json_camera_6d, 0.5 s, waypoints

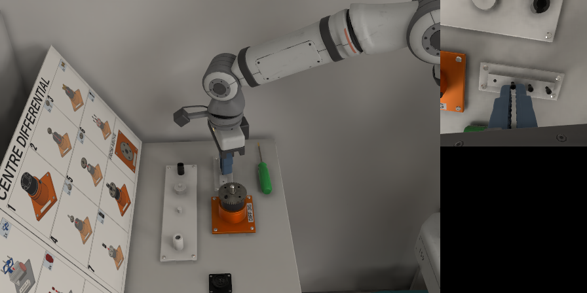R 12 41 1120, 2 76 65, -27 -63 73, 5. Base. Camera 794, -2 -76 -65
{"arm": {"position": [0.012, 0.041, 1.120], "rotation": [-0.963, 0.189, -0.191, -0.268, -0.627, 0.731], "gripper": 0.005}, "base": [0.000, 0.000, 0.000]}

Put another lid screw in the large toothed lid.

{"arm": {"position": [0.012, 0.027, 1.108], "rotation": [-0.945, 0.227, -0.235, -0.326, -0.615, 0.718], "gripper": 0.000}, "base": [0.000, 0.000, 0.000]}
